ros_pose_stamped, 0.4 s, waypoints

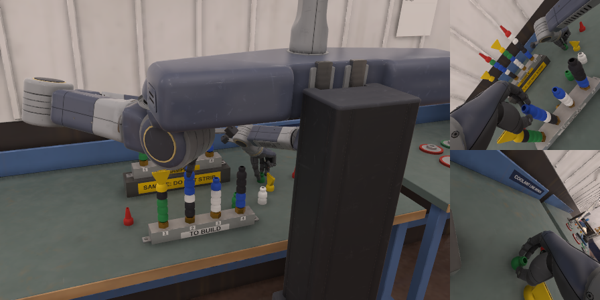R 651 -244 881, -3 -13 -99, 61 -79 8, 23, tips 15 26 124, 24 63 126, 6 64 125, -10 40 66, -21 39 59. L 419 99 1061, 11 8 -99, -96 26 -8, 20, tips 14 -32 124, 24 -66 125, 6 -67 126, -10 -43 56, -22 -42 51. Base. Camera -546 363 1555, 86 -33 -40, -35 -94 2
right_pose: {position: {x: 0.6514, y: -0.2436, z: 0.8805}, orientation: {x: 0.945, y: 0.321, z: -0.038, w: 0.057}}
right_gripper: {position: 0.0226}
right_thumb: {thumb_x: 0.0154, thumb_y: 0.0262, thumb_z: 0.1241}
right_index: {index_x: 0.0240, index_y: 0.0634, index_z: 0.1256}
right_middle: {middle_x: 0.0059, middle_y: 0.0642, middle_z: 0.1253}
right_ring: {ring_x: -0.0102, ring_y: 0.0402, ring_z: 0.0658}
right_little: {little_x: -0.0212, little_y: 0.0389, little_z: 0.0593}
left_pose: {position: {x: 0.4186, y: 0.0987, z: 1.0608}, orientation: {x: -0.609, y: 0.791, z: -0.001, w: 0.066}}
left_gripper: {position: 0.0197}
left_thumb: {thumb_x: 0.0142, thumb_y: -0.0315, thumb_z: 0.1239}
left_index: {index_x: 0.0242, index_y: -0.0655, index_z: 0.1251}
left_middle: {middle_x: 0.0065, middle_y: -0.0670, middle_z: 0.1259}
left_ring: {ring_x: -0.0102, ring_y: -0.0428, ring_z: 0.0562}
left_little: {little_x: -0.0217, little_y: -0.0415, little_z: 0.0511}
base: {forward: 0.0000, left: 0.0000, turn_left: 0.000}

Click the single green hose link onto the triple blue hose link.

right_pose: {position: {x: 0.6513, y: -0.2435, z: 0.8803}, orientation: {x: 0.945, y: 0.321, z: -0.037, w: 0.057}}
right_gripper: {position: 0.0124}
right_thumb: {thumb_x: 0.0154, thumb_y: 0.0287, thumb_z: 0.1242}
right_index: {index_x: 0.0240, index_y: 0.0557, index_z: 0.1257}
right_middle: {middle_x: 0.0059, middle_y: 0.0563, middle_z: 0.1253}
right_ring: {ring_x: -0.0103, ring_y: 0.0399, ring_z: 0.0654}
right_little: {little_x: -0.0216, little_y: 0.0387, little_z: 0.0595}
left_pose: {position: {x: 0.4504, y: 0.1075, z: 1.0934}, orientation: {x: -0.589, y: 0.805, z: -0.003, w: 0.070}}
left_gripper: {position: 0.0391}
left_thumb: {thumb_x: 0.0151, thumb_y: -0.0196, thumb_z: 0.1239}
left_index: {index_x: 0.0240, index_y: -0.0740, index_z: 0.1252}
left_middle: {middle_x: 0.0065, middle_y: -0.0740, middle_z: 0.1249}
left_ring: {ring_x: -0.0101, ring_y: -0.0406, ring_z: 0.0614}
left_little: {little_x: -0.0208, little_y: -0.0395, little_z: 0.0575}
base: {forward: 0.0000, left: -0.0001, turn_left: 0.000}
